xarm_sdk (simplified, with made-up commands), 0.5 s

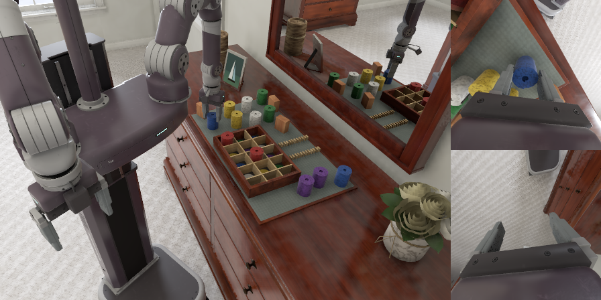R 318 -262 361, 0 0 -100, 0 100 0, 94. L -20 466 65, 0 0 -100, -96 -26 0, 50. Base. Camera 761 -384 877, -48 58 -65, 76 65 2
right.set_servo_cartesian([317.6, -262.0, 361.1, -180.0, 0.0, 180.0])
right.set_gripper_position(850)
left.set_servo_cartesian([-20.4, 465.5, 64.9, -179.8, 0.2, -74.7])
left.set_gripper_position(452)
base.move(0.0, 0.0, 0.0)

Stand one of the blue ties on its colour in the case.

right.set_servo_cartesian([316.7, -262.2, 361.4, -180.0, -0.1, 180.0])
left.set_servo_cartesian([16.5, 474.3, 140.0, -181.1, 0.2, -73.8])
left.set_gripper_position(380)
